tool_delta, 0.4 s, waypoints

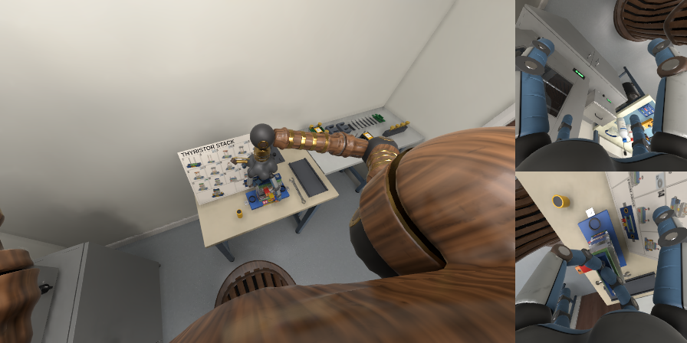R 16 677 418, 0 100 1, 73 0 68, 7, tips 0 -13 162, 117 0 177, -1 14 162, -116 0 177. L -522 340 -184, 0 100 0, 93 0 38, 195, tips 0 110 179, 110 0 179, 0 -110 179, -110 0 179. Base. Head -22 55. Camera 854, 0 82 57, 100 0 0

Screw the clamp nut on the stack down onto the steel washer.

R500500501500500477499t500499500i501500500m500501500r500500500 L500500500 B500500500 E500500
